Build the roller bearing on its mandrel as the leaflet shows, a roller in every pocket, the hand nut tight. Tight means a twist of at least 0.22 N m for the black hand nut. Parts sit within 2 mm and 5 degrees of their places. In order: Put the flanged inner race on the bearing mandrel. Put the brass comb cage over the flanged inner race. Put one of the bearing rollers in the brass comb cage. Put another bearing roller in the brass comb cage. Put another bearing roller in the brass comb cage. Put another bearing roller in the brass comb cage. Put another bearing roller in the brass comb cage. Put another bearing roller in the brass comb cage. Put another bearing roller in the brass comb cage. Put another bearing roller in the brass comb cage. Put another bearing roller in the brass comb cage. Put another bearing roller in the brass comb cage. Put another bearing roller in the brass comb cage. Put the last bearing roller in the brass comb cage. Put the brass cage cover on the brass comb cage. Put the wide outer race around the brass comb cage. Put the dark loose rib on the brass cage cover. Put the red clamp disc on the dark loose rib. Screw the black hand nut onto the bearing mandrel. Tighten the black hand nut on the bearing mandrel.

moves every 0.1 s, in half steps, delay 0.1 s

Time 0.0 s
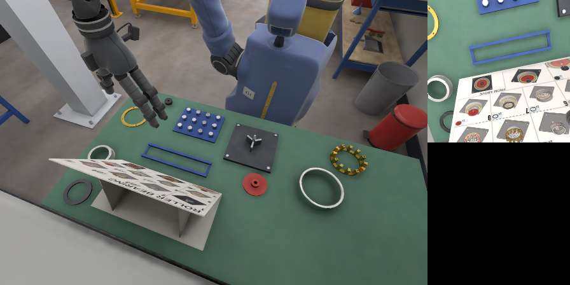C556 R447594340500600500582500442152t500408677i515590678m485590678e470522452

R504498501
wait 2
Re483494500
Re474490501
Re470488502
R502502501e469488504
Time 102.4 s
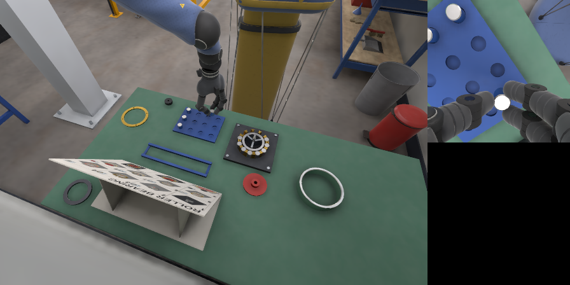C556 R503660391500600500587500550008t500484677i515514678m485515679e406529403

R597490454500512500500e582506413
R598490452500510500500e585504418
R598490452498510499500e583506428
R600490453498512499500e586506433
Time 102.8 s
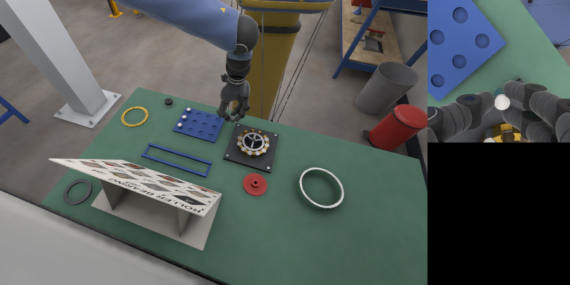C556 R524659380499600500591501542008t500484677i515514678m485515679e426530383

R598492452500512500500e586504437
R595494454500510500500
R582500461498508499500
R561508471498508499500
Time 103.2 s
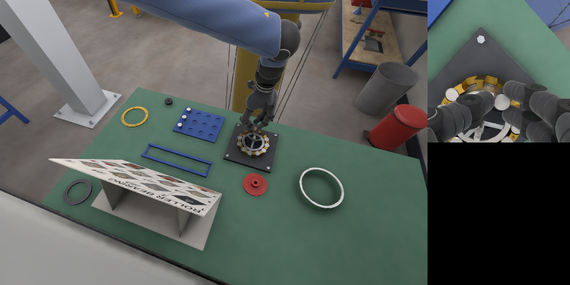C556 R545658370499600500594501535008t500484677i515514678m485515679e446532370

R535506485
hold
hold
hold
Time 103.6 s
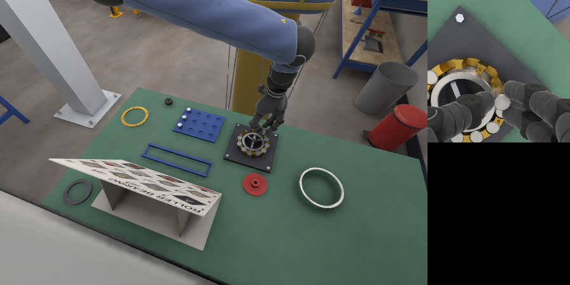C556 R549659368500600500595501533008t500484677i515514678m485515679e449533368

R502506501
R502514501499500497500
R502516501
R502512501
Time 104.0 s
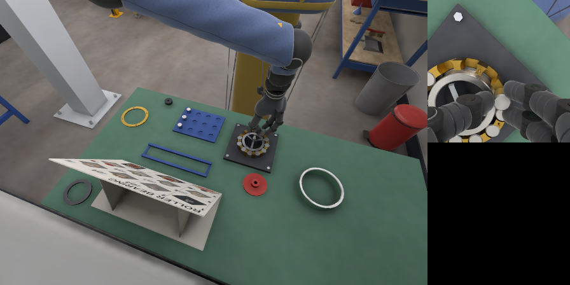C556 R549662368501600499594500533008t500484677i515514678m485515679e449536369

R502506501
hold
R501498503
hold
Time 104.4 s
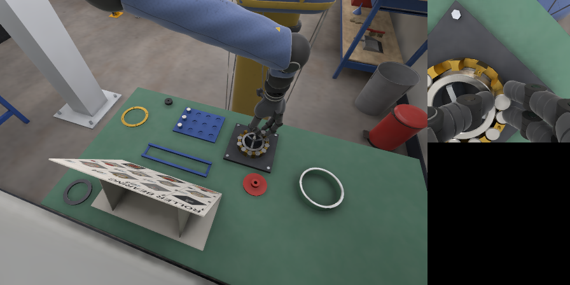C556 R549663368501600499595499533008t500484677i515514678m485515679e448537369

hold
hold
Rt500502499i500499499m500497499
Rt500499500i500499500m500499500
Rt500498500i500502500m500502500
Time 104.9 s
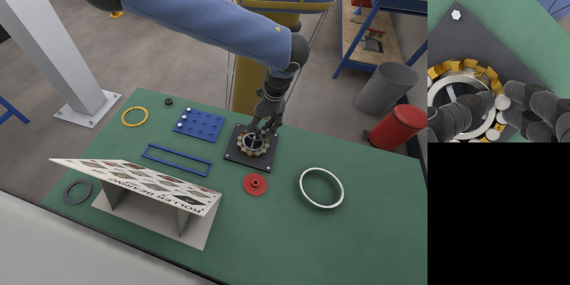C556 R549663368501600499595499533009t500484677i515514678m485515679e448537369

Rt500497500i500503500m500503500
Rt500497500i500505500m500505500
Rt500496500i500505500m500505500
Rm500503499
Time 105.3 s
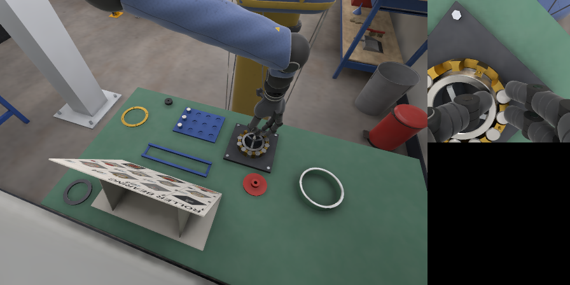C556 R549663368501600499595499533016t500480677i515518678m485519679e448537369

hold
hold
hold
R499484504
R490460505e482468504
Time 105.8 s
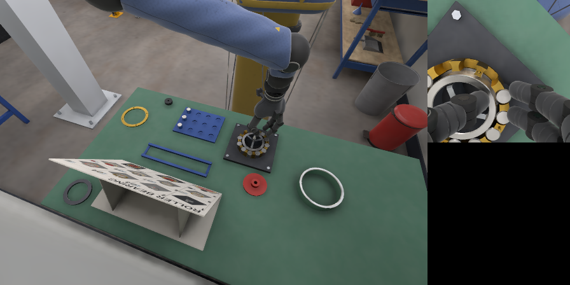C556 R549663368501600499595499533020t500478677i515520678m485521678e448536369

R465454509502502501500
R433470516502504501500
R410492521500506500500
R401504520500506500500e406494566
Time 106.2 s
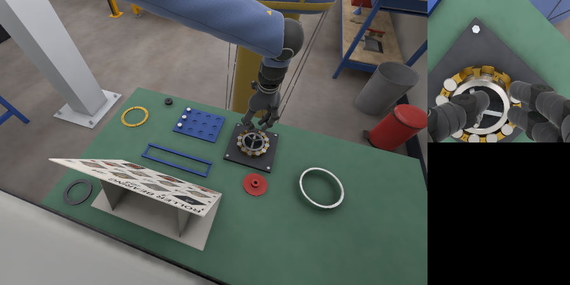C556 R538656370501600499595499531020t500478677i515521678m485521678e434530377

R403510521502506501500e412490566
R405512521499506502500
R405512521499506502500
R403510521500506500500
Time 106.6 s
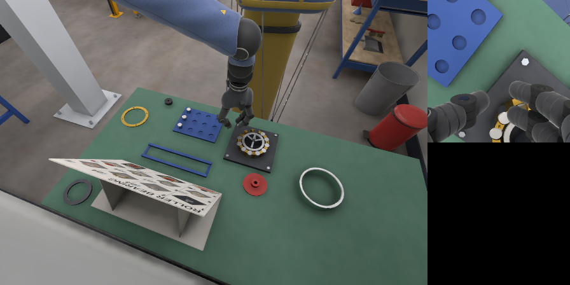C556 R515659374500600499597500526020t500478677i515521678m485521678e415529393

R403512521500506500500e420492588
R403512521499506502500
R403510521499506502500
R403510521500506500500
